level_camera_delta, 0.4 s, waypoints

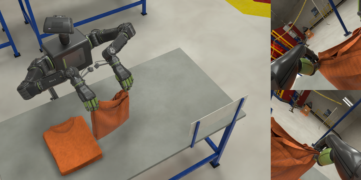R -236 1316 982, 24 92 -29, 58 -38 -72, 2, tips 13 41 122, 21 58 125, 3 58 125, -12 53 122, -28 55 109. L -75 1320 1115, 22 93 -30, -55 37 75, 1, tips 19 -42 122, 21 -59 126, 4 -56 125, -13 -51 122, -28 -53 109. Base. Camera 1721, -1 77 64, 100 1 0

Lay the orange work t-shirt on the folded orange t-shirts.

R500499501500500500498t504520491i499487495m501494497r500501500l500500500 L500499501500500500499t499481491i499516494m501506497r500500500l500500500 B468404456
